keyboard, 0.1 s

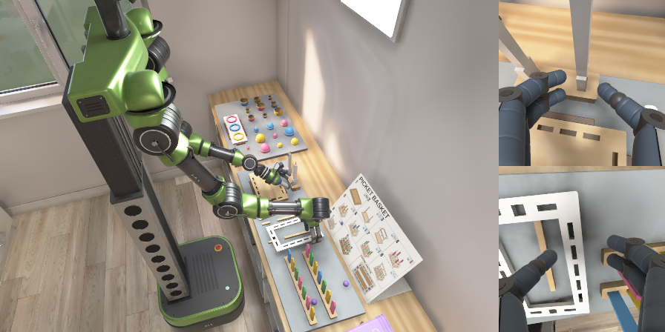R 182 1227 776, 4 99 -13, 30 -14 -94, 55, tips 0 -37 146, 12 36 147, -12 36 147. L 117 1220 1087, 72 61 33, 36 8 -93, 35, tips 0 26 146, 12 -25 147, -12 -25 147. Base. Camera 2070, -5 71 70, 100 7 0

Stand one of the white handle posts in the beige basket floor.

L> d5 f4 w3 x10 middle 0 2 0
